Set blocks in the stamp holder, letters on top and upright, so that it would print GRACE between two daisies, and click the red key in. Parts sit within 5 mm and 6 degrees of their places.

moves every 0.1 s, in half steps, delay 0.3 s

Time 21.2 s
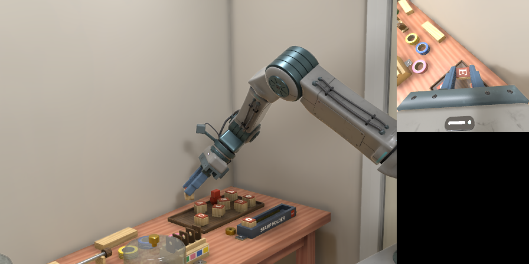C515 R490656664431572496494500600030e552562596

R527500489500540500500e503472452
R525500488500540500500
R525500488500540500500
R528498487500542500500
R528500487499542497500
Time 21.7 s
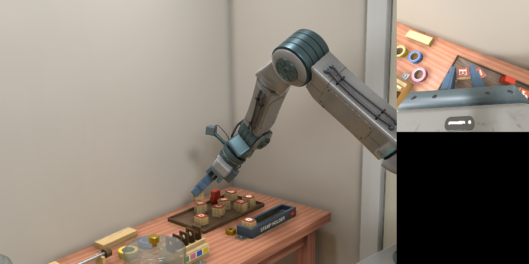C515 R497656661434572521530500595030e554554584

R528500487499542497500
R527500489500540500500
R528500487502540501500
R528500487500540500500
R526500486501542498500
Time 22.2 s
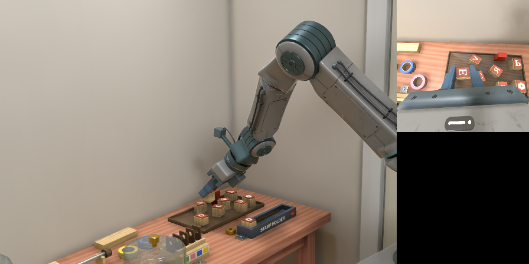C515 R504655658446573543562500578030e554550573

R528500487500542500500
R526500486500542500500
R528500487500542500500
R528500487501540498500
R529500485501540498500
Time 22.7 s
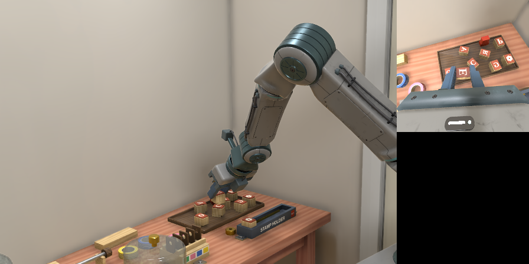C515 R511655655464572559586500552030e551551559

R528500487500542500500
R528500487500542500500
R528500487500542500500
R529500485500540500500
R529500485500540500500
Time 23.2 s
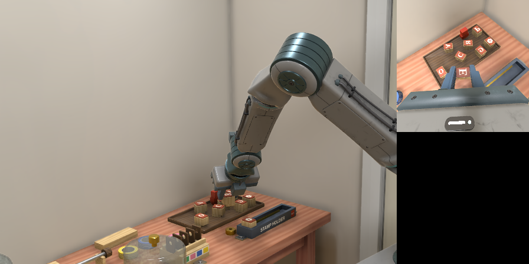C515 R518655651488572568598500518030e548555549

R529500485500540500500
R529500485500542500500
R529500485500542500500
R529502485499542497500
R527506484499540497500
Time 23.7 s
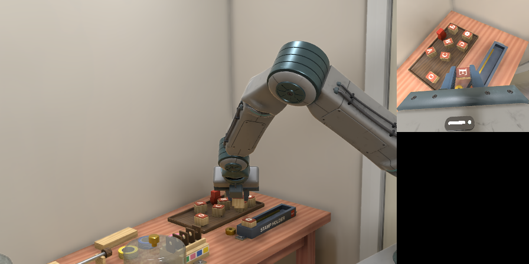C515 R525655648512572568598500483030e546558545

R527510484500540500500
R526510486500542500500
R522508488500538500500e482524510
R515508491500532500500e483522508
R511506495500522500500e488516507
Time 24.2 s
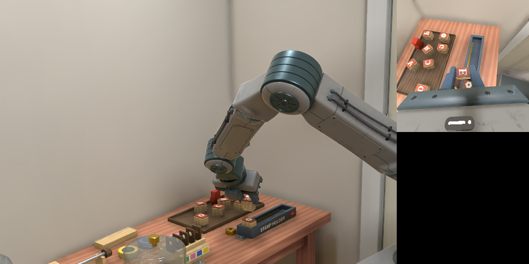C515 R532656644536572560586500449030e542562546

R504502498
hold
hold
hold
R502508504
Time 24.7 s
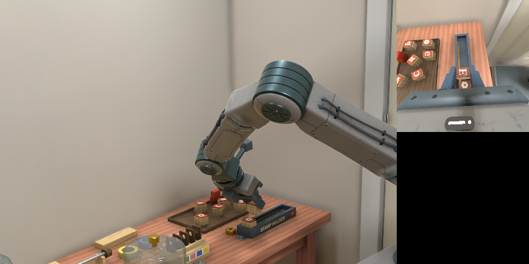C515 R535658642547572551574499433030e540566547

R502518504
R503528502
R500532500
R501526498
R501518498
